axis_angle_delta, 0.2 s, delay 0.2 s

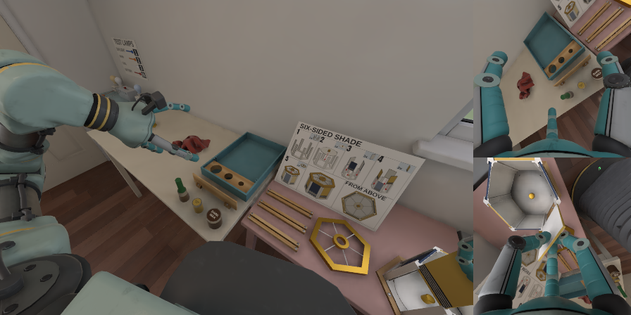R 316 -379 248, -1 1 -100, -19 98 1, 0, tips 0 -10 145, 4 3 145, -5 3 144. L 381 278 374, 66 -31 -68, -54 -83 -15, 142, tips 0 82 147, 71 -41 147, -71 -41 147. Base. Camera 104 26 608, 71 23 -66, 31 -95 0

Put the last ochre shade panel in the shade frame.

right position: -0.1 -0.1 -5.6; gripper: 4.1; thumb: 0.0 2.9 -2.2; index: -3.4 -2.0 -3.7; middle: 3.4 -2.0 -3.5
left position: 0.0 0.0 0.0; rotation: -0.97 0.25 -0.01 0.1
base: 0.0 0.0 0.0
